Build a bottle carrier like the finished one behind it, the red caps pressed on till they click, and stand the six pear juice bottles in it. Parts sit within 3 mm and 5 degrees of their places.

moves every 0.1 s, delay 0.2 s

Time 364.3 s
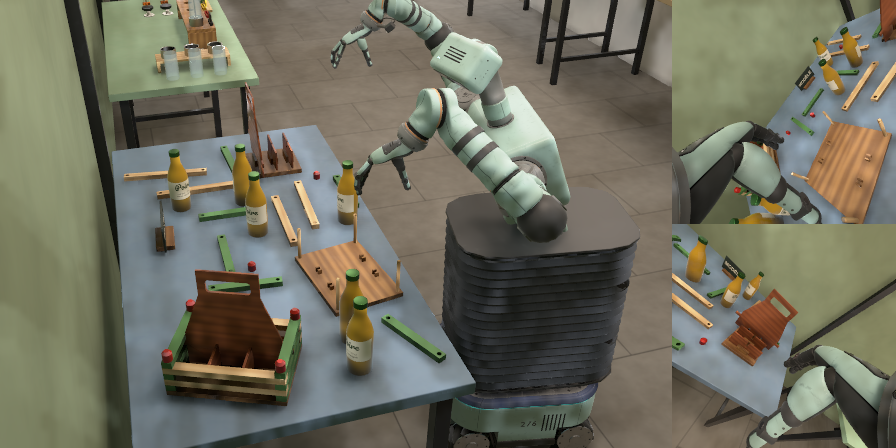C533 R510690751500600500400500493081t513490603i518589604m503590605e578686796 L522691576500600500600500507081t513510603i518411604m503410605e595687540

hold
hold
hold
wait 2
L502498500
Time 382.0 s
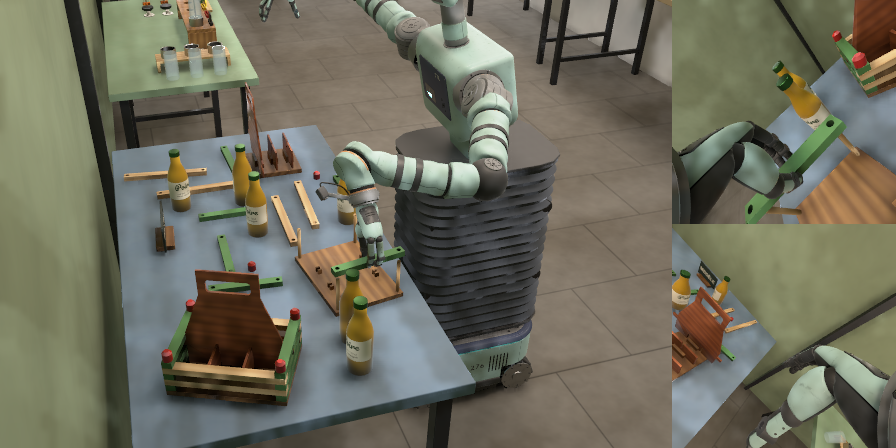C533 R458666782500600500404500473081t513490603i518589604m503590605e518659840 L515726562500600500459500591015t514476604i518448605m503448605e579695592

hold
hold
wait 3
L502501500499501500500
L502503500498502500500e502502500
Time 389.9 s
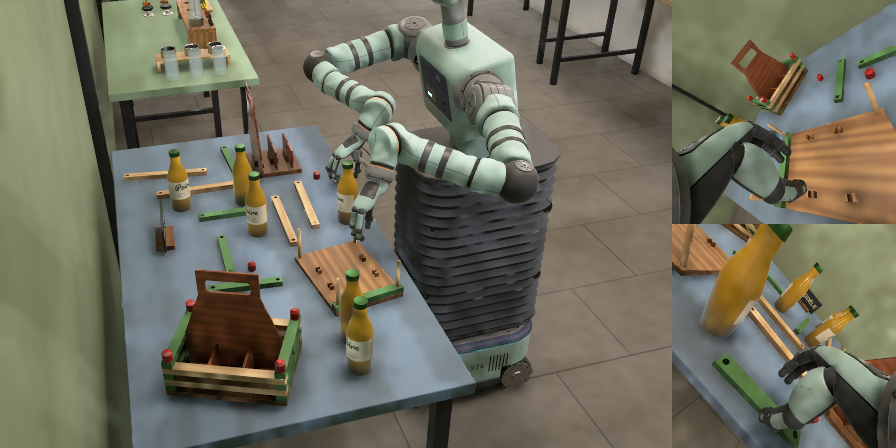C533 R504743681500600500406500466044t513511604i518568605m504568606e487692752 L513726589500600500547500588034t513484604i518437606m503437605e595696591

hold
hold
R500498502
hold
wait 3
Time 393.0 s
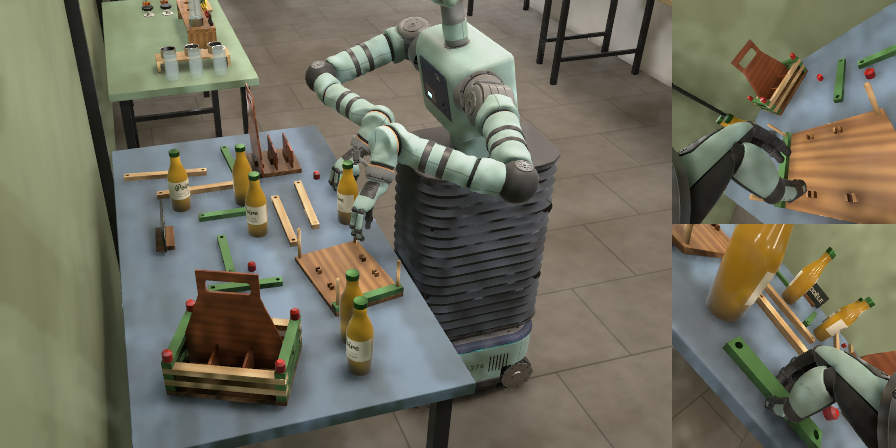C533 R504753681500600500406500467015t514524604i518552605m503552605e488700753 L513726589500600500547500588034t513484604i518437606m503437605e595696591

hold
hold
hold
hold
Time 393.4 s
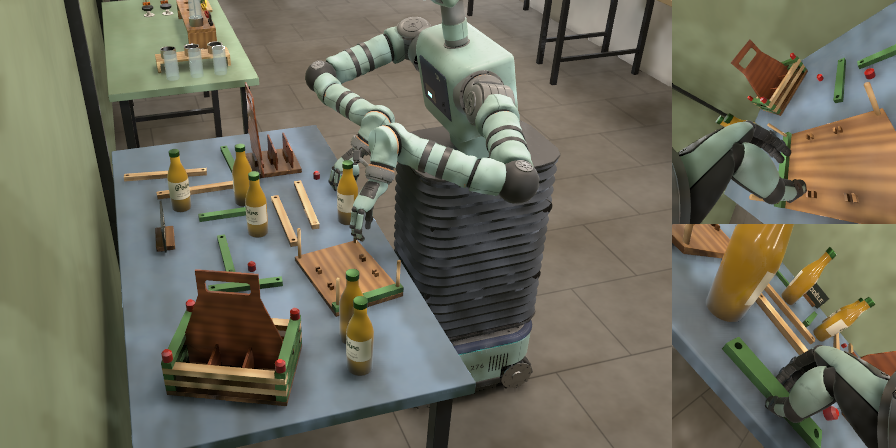C533 R504753681500600500406500467015t513525604i518552605m503552605e488700753 L513726589500600500547500588034t513484604i518437606m503437605e595696591

R501489501 L501492501
R500477501500498500500 L501485501
R500465501500496500500 L501479501
R499456501500495500500 L501477501
R497449501500493500500 L501482502
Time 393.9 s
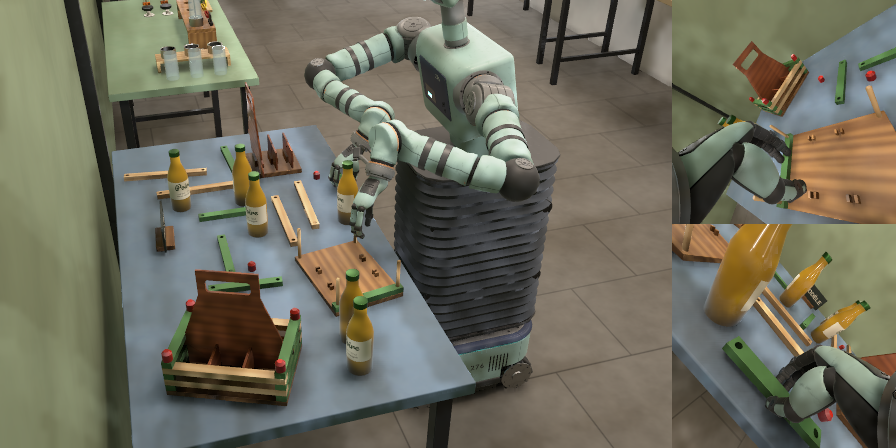C533 R504748681500600500406500465015t513525604i518552605m503552605e487697753 L513723589500600500547500588034t513484604i518437606m503437605e595694591

R494446501500492500500e494472509 L501488502
R491445500500492500500e496475509
R486446500500493500500e497477510
R480450499500493500500
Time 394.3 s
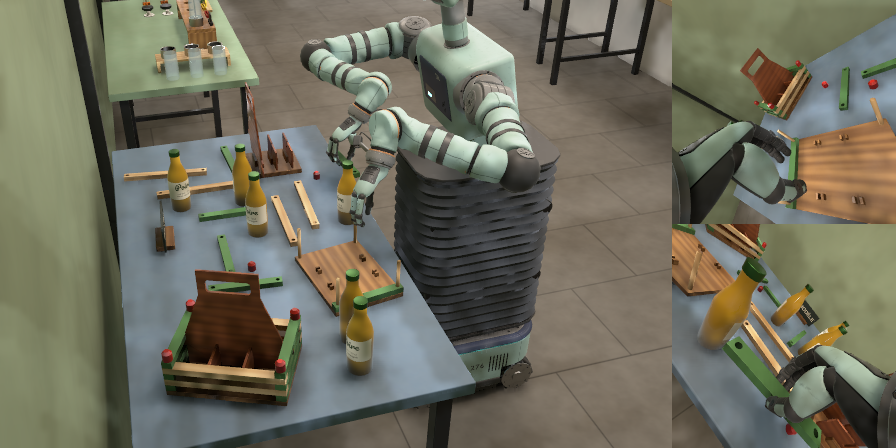C533 R502727681500600500410500456015t513525604i518552605m503552605e484684756 L513716589500600500547500588034t513484604i518437606m503437605e595688590

R473455499500492500500
R463464498499492500500 L501498501
R455474498499493501500
R450484499500493501500e498518505
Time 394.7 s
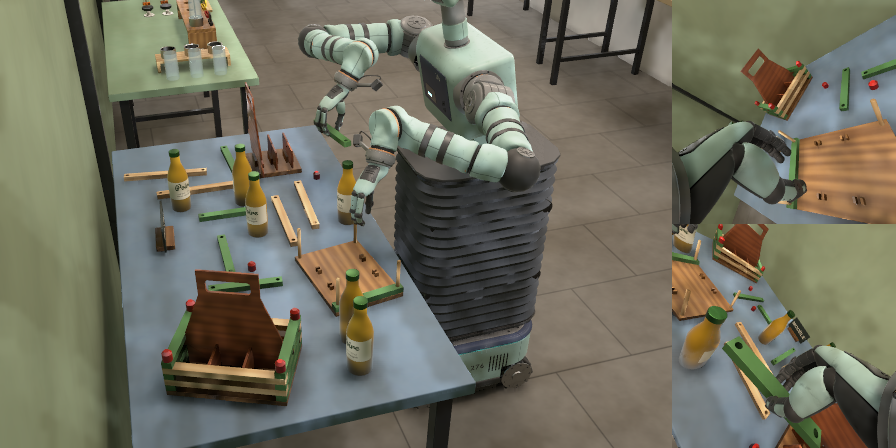C533 R493706680500600500416501446015t513525604i518552605m503552605e483675761 L513716589500600500547500588034t513484604i518437606m503437605e595688590

R448490501500492501500
R447493506500492501500
R448493511499493501500
R450493517499493501500
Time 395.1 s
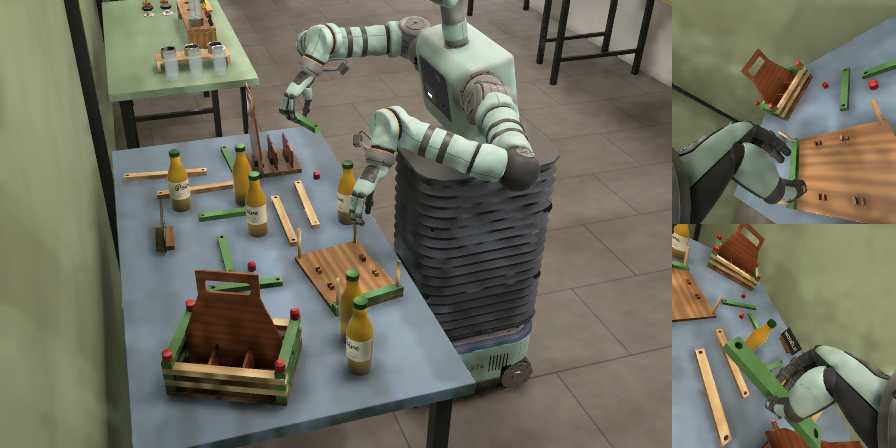C533 R472698679501600500423501437015t513525604i518552605m503552605e482680764 L513716589500600500547500588034t513484604i518437606m503437605e595688590

R451493522500492501500
R453493526500492501500
R456493530500493501500
R460494531500493501500
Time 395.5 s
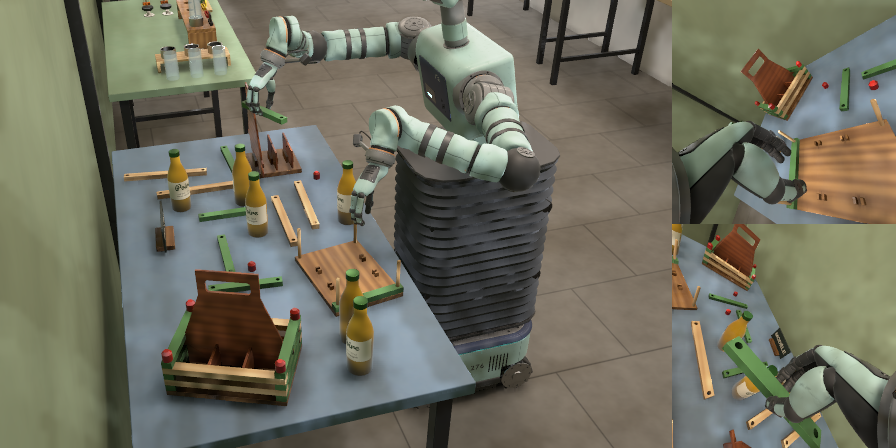C533 R446695687501600500432500427015t513525604i518552605m503552605e482683768 L513716589500600500547500588034t513484604i518437606m503437605e595688590

R465495530500494501500
R470497527500495501500
R474500524500495501500
R480505518500496501500
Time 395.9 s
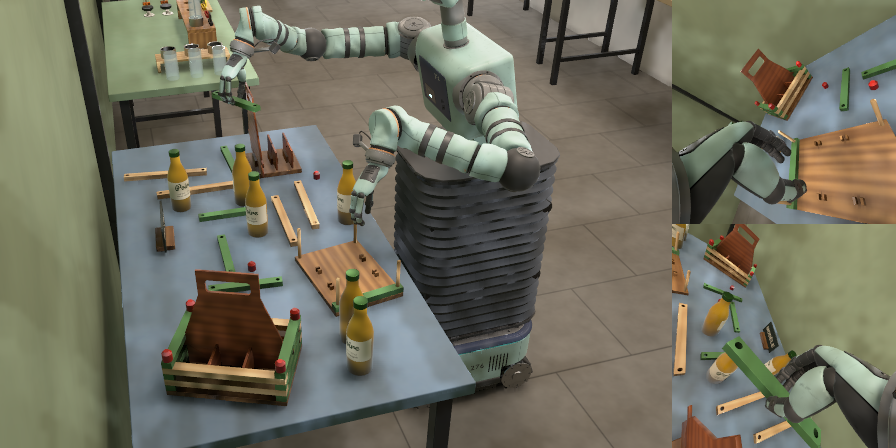C533 R430693698500600500439500421015t513525604i518552605m503552605e481682771 L513716589500600500547500588034t513484604i518437606m503437605e595688590

R487508512500497500500
R494506507500498500500
hold
hold
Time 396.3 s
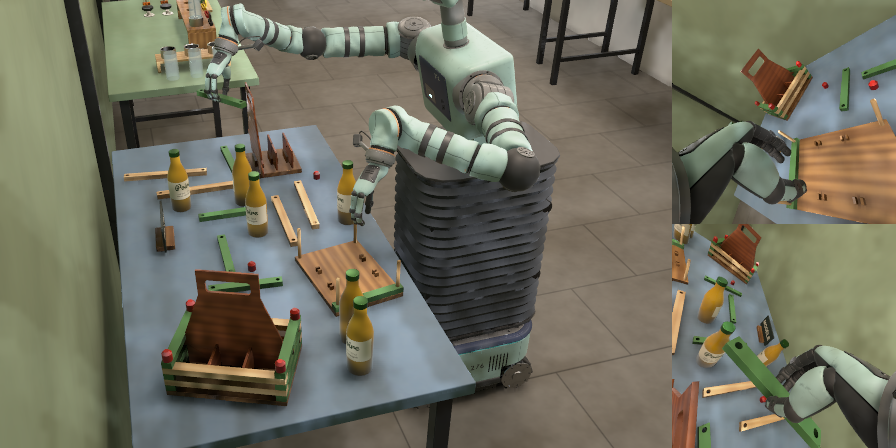C533 R420696706501600500444500417015t513525604i518552605m503552605e481682771 L513716589500600500547500588034t513484604i518437606m503437605e595688590

hold
hold
hold
hold
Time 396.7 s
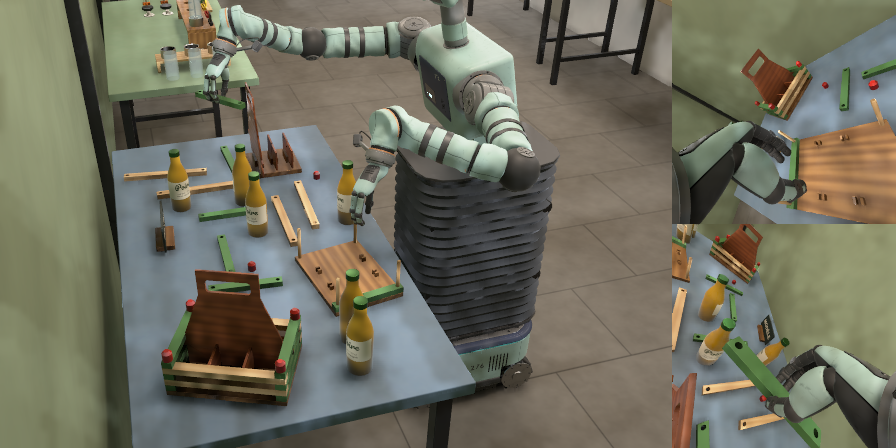C533 R420696706500600500445500417015t513525604i518552605m503552605e481682772 L513716589500600500547500588034t513484604i518437606m503437605e595688590

R502498502
L502498502
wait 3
B500499503
B501495513
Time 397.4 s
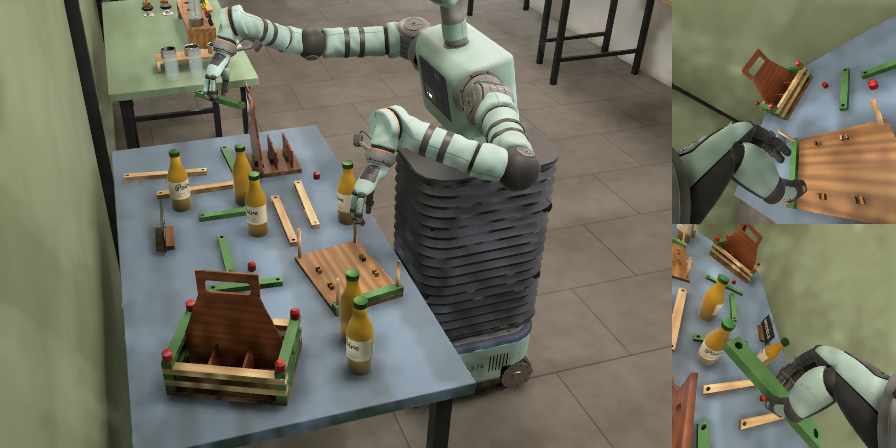C533 R420696706500600500444500417015t513525604i518552605m503552605e481682772 L513716589500600500547500588034t513484604i518437606m503437605e595688590

B502490527
B503485541
B504481553
B505478562
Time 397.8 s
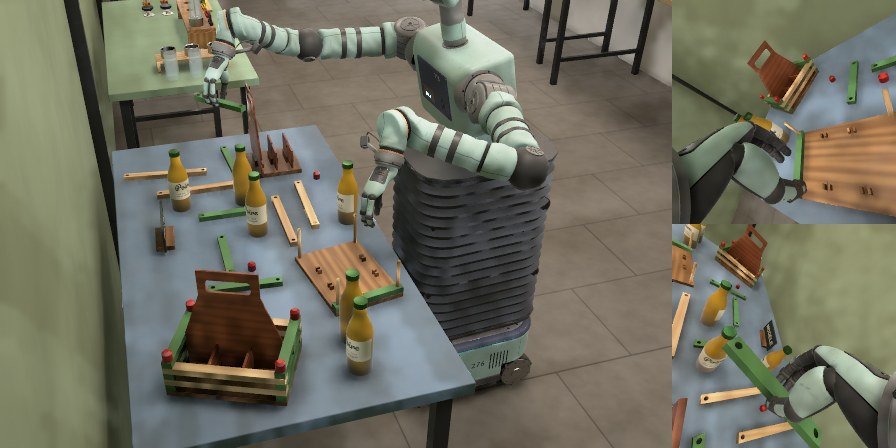C533 R421696699500600500449500414015t513525604i518552605m503552605e478682769 L520716587500600500542500591034t513484604i518437606m503437605e600688592

L501498501 B505476568
B505475571
B506475572
B506475570
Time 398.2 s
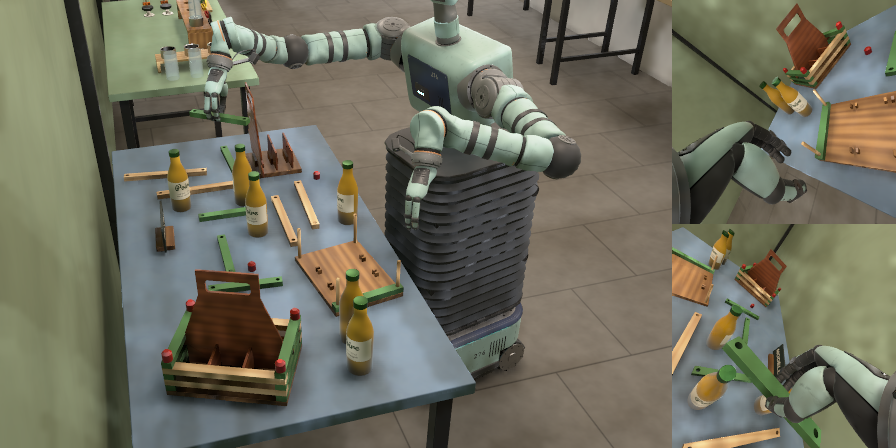C533 R425696675500600500467500406015t513525604i518552605m503552605e468682755 L543716584500600500524500597034t513484604i518437606m503437605e620688604

B505477564
B504480555
B503484545
B502489532
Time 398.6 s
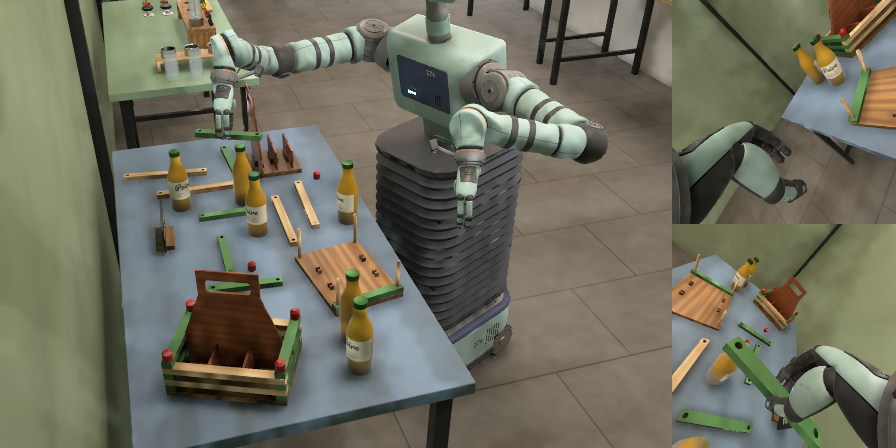C533 R434696650500600500487500401015t513525604i518552605m503552605e460682737 L568716586500600500503500600034t513484604i518437606m503437605e640688621

B501494518
B500497508
B499496512
B497491525
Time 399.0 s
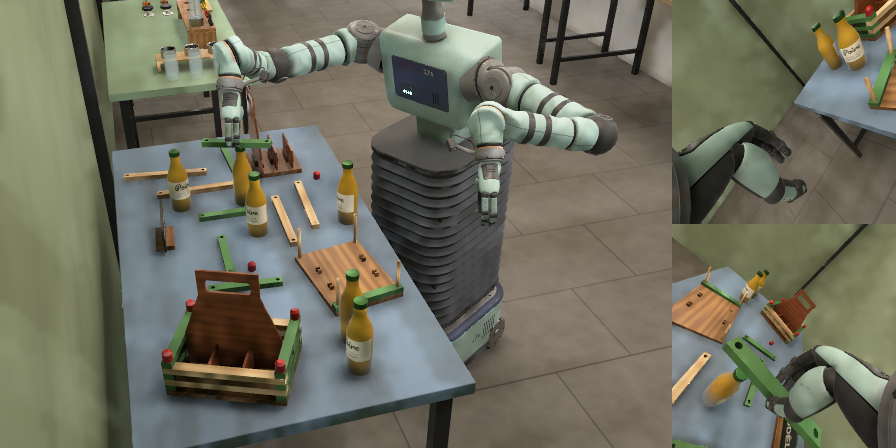C533 R439696641500600500495500400015t513525604i518552605m503552605e457682728 L579716588500600500495500600034t513484604i518437606m503437605e648688631

B495485540
B494481552
B493478561
B492476567
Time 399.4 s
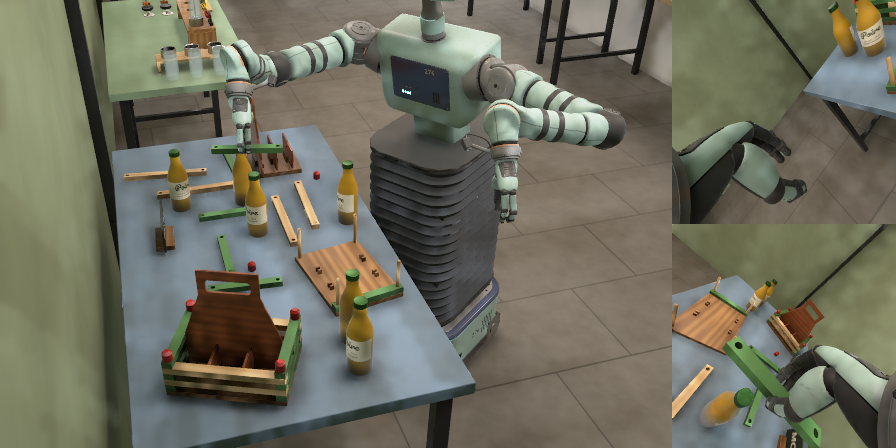C533 R447696632500600500505500400015t513525604i518552605m503552605e457682723 L591716593500600500486500599034t513484604i518437606m503437605e655688640

B492474571
B492474572
B492475569
B493477563
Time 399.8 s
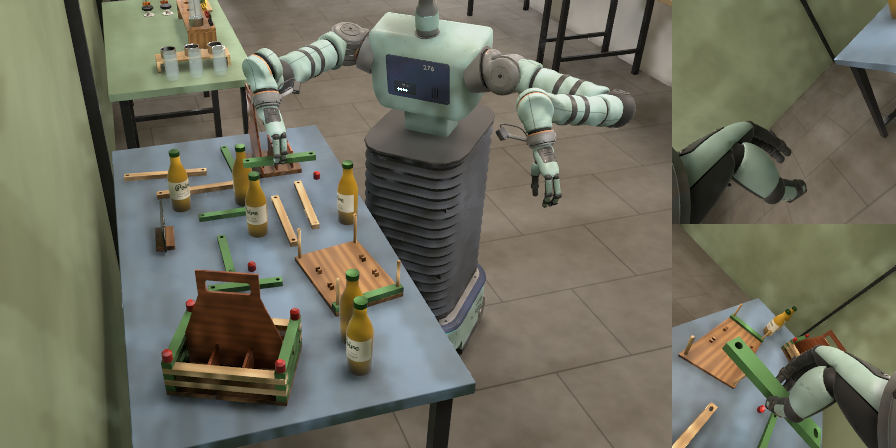C533 R469696618500600500525500403015t513525604i518552605m503552605e460682709 L618716609500600500466500594034t513484604i518437606m503437605e670688667

B494480554
B495485543
B496490530
B498495515
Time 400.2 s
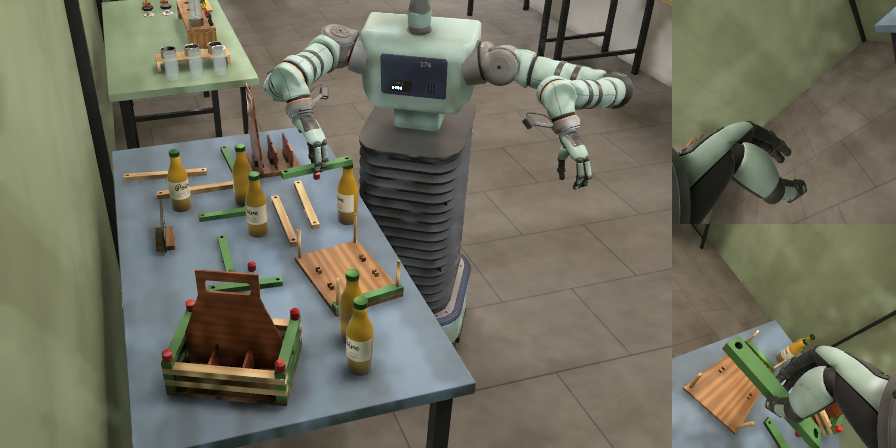C533 R490696609500600500543500410015t513525604i518552605m503552605e465682694 L638715629500600500448500585034t513484604i518437606m503437605e679688700

hold
hold
hold
hold
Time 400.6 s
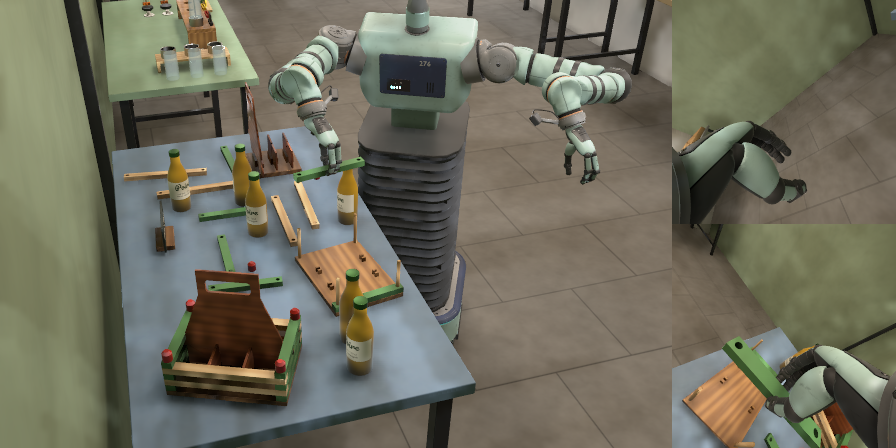C533 R494696607500600500546500411015t513525604i518552605m503552605e466682692 L641716632500600500446500584034t513484604i518437606m503437605e680688704

hold
hold
Re496489502
Re491479505
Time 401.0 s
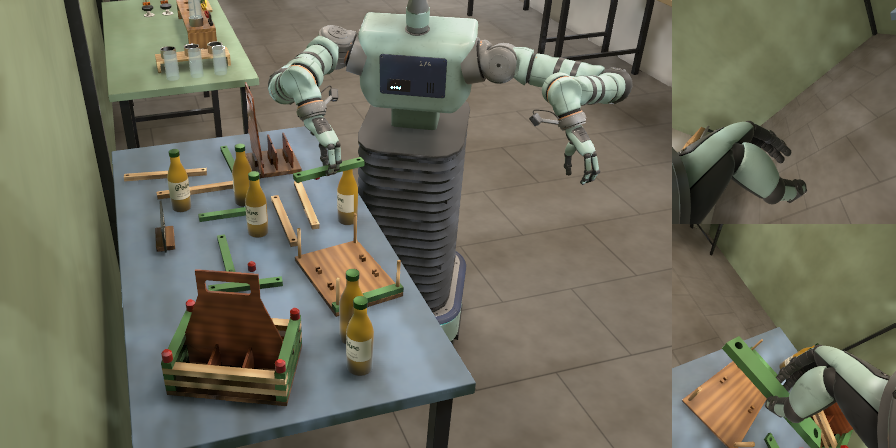C533 R494696607500600500546500411015t513525604i518552605m503552605e466682692 L641716631500600500446500584034t513484604i518437606m503437605e680688704

R499498502e491476505
Re494476505
Re497476505
Re500476504
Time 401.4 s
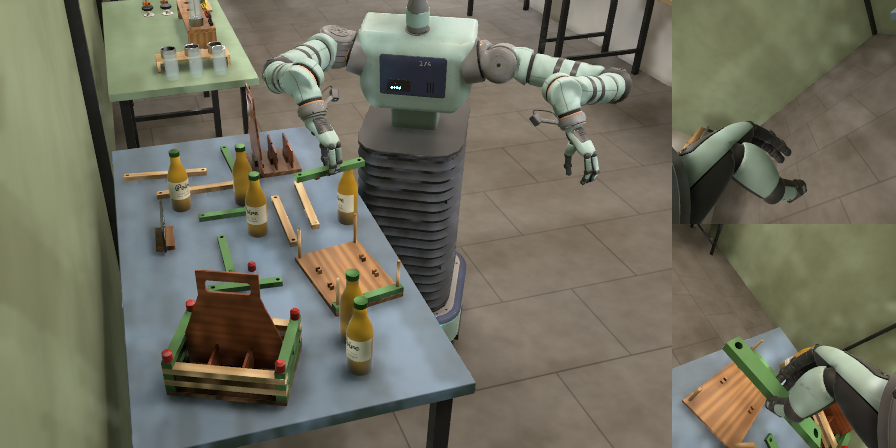C533 R494696607500600500546500411015t513525604i518552605m503552605e462672695 L641716631500600500446500584034t513484604i518437606m503437605e680688704

Re503477503
Re505477503
Re507478503
Re509480502
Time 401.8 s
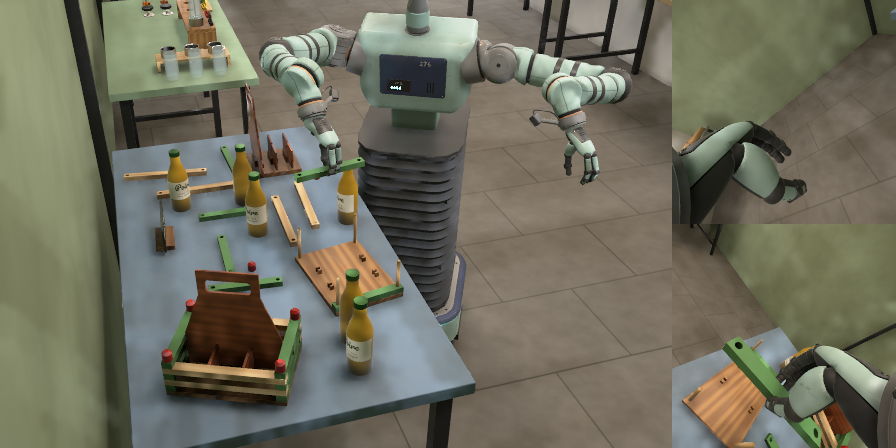C533 R494696607500600500546500411015t513525604i518552605m503552605e461664697 L641716631500600500446500584034t513484604i518437606m503437605e680688704

Re511480501
Re513483500 Le499502498
R499499502
Re507496498
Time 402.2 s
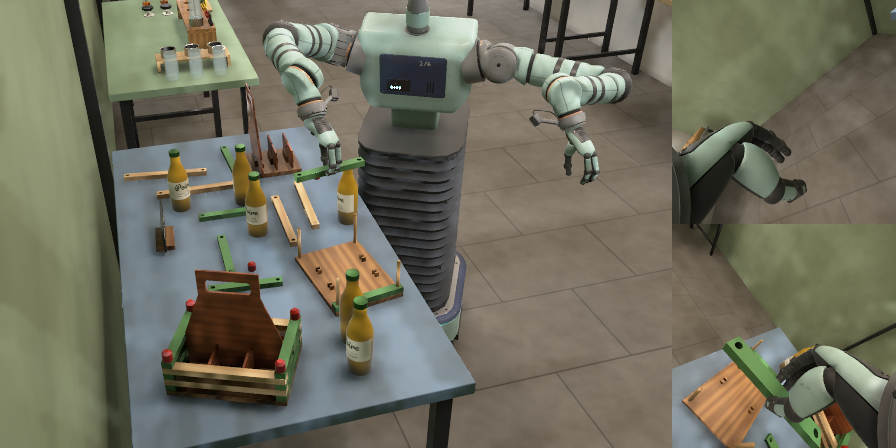C533 R494696607500600500546500411015t513525604i518552605m503552605e464653699 L641716631500600500446500584034t513484604i518437606m503437605e680688704

hold
hold
R498499503
R497502505
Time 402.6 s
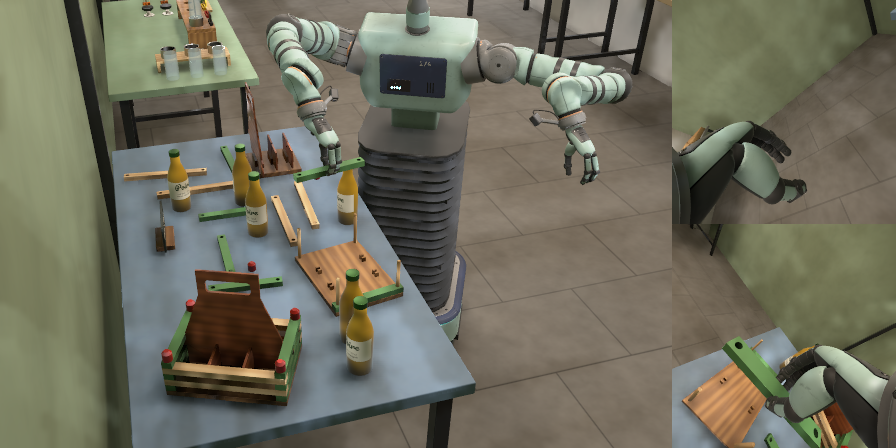C533 R494696607500600500546500411015t513525604i518552605m503552605e466649699 L641716631500600500446500584034t513484604i518437606m503437605e680688704

R496508507e491508501
R497521507e487516499
R497533504500501500500e489523497
R498538502
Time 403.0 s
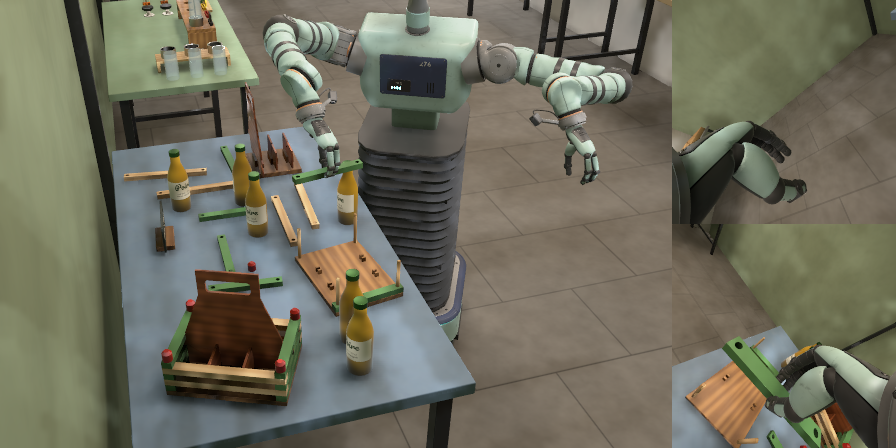C533 R493699609500600500546500411015t513525604i518552605m503552605e464650700 L641716631500600500446500584034t513484604i518437606m503437605e680688704

R499537503
R500534503
R500528502
R500523501
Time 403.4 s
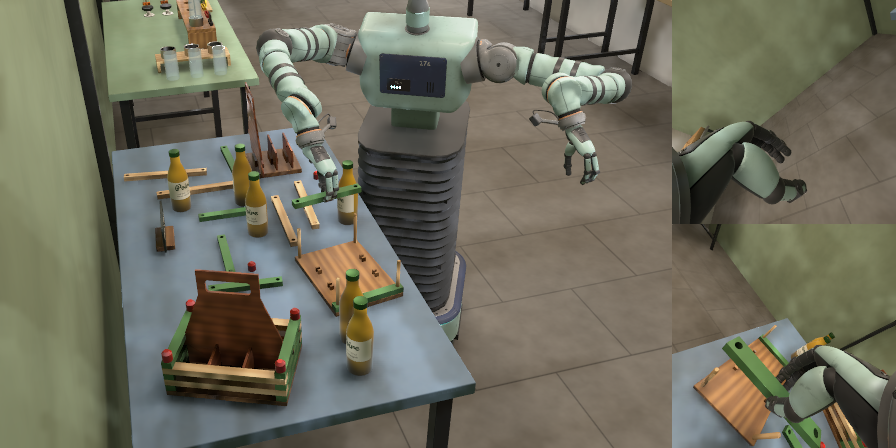C533 R493716609500600500545500411015t513525604i518552605m503552605e460659699 L641716631500600500446500584034t513484604i518437606m503437605e680688704

R500517502500501500500
R499508502
hold
R499499502
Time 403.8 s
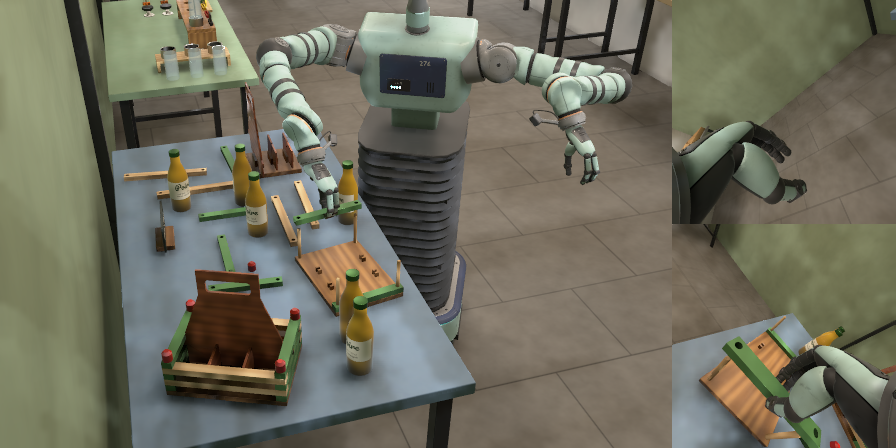C533 R493726609500600500544500410015t513525604i518552605m503552605e459664698 L641716631500600500446500584034t513484604i518437606m503437605e680688704

hold
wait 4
R499500501499499501500
R499503501499498502500
R500503502
